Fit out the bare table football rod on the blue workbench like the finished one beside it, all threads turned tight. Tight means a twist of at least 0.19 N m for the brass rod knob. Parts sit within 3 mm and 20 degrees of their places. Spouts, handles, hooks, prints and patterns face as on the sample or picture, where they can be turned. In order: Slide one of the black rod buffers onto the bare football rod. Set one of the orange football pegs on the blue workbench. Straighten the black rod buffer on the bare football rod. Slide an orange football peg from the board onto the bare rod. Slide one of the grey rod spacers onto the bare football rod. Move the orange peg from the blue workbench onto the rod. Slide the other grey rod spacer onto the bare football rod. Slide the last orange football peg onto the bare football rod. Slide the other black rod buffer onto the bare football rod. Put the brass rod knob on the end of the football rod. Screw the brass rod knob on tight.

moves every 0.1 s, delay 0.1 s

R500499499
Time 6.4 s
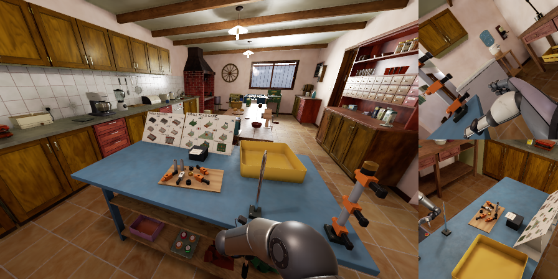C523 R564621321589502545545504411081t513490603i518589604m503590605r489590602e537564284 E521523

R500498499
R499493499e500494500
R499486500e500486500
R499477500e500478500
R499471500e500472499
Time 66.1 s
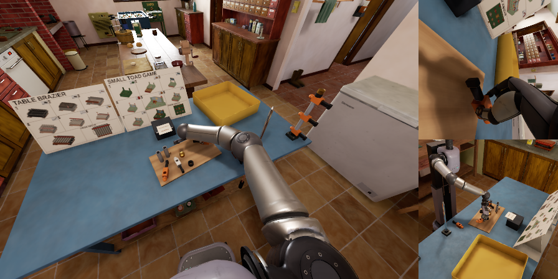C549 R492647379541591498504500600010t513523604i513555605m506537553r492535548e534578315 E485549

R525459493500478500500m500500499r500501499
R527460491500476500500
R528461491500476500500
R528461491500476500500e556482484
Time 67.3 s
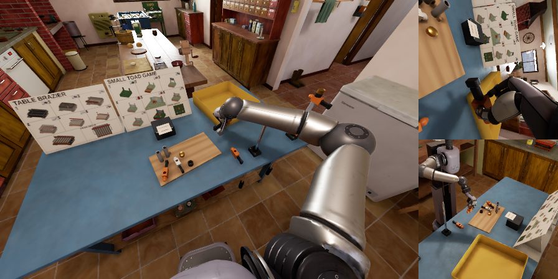C549 R519608374529591528430500571010t513523604i513555605m506537552r492536547e582561297 E485549

R528460493500475500500
R528460493500475500500
R529461493500475499500
R529461493501475499500
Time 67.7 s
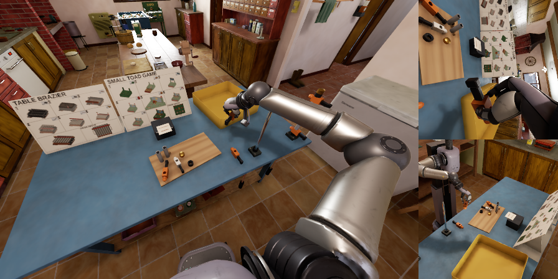C549 R528596372519592535413500549010t513523604i513555605m506537552r492536547e589561290 E485549

R528461493501475500500
R528461493500475500500e505502494
R529463493500475500500
R532468493500474500500
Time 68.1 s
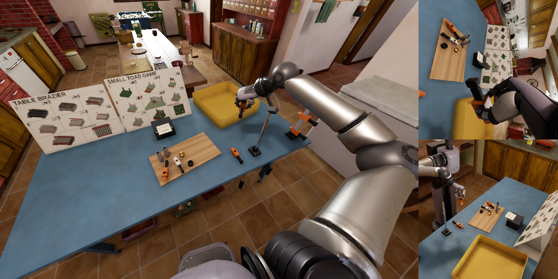C549 R538583370509591539403500523010t513523604i513555605m506537552r492536547e591561288 E485549

R535476492500474500500
R538483491500474500500
R542490491501475500500
R545496491501475500500
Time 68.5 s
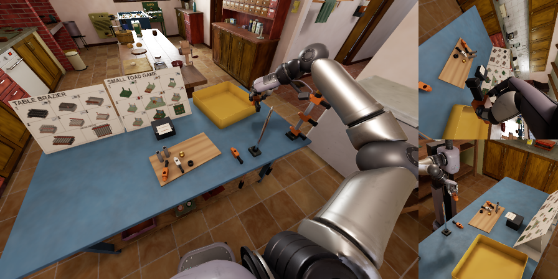C549 R549575368497592540400499494010t513523604i513555605m506537552r492536547e591561288 E485549

R544500491500477499500
R541502492500479499500
R533501493500482499500
R523501494500487500500
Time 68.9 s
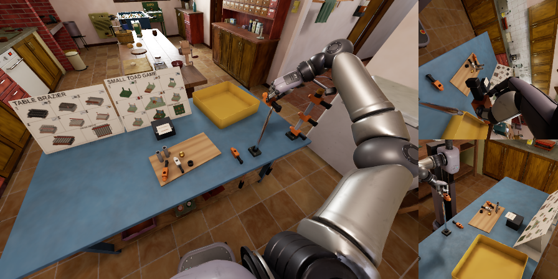C549 R563575365487591539405500469010t513523604i513555605m506537552r492536547e589560290 E485549

R514500496500491500500
R507500497
R503500498500498499500
hold
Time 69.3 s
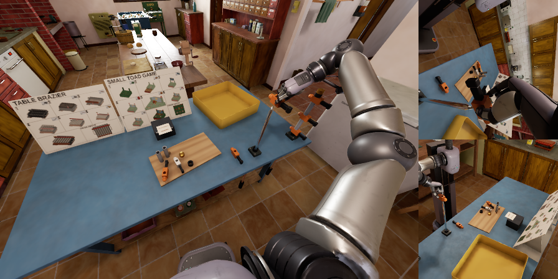C549 R568576364483591537409499459010t513523604i513555605m506537552r492536547e587559292 E485549

hold
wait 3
R498499500
hold
hold
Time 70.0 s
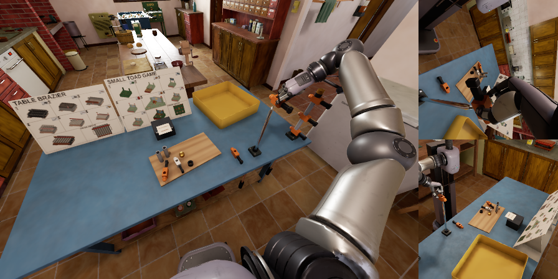C549 R568576364483591537409500459010t513523604i513555605m506537552r492536547e587559292 E485549

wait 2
R499501499
R498504499t502510498
R498508499500499500500
R499513499
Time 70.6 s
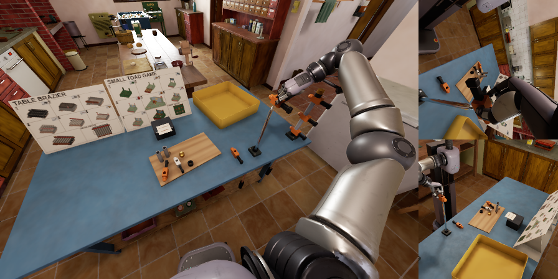C549 R568577364483591537409500459011t513523604i513555605m506537552r492536547e587560292 E485549

R499516499
R499519499
R499523499
R499528498
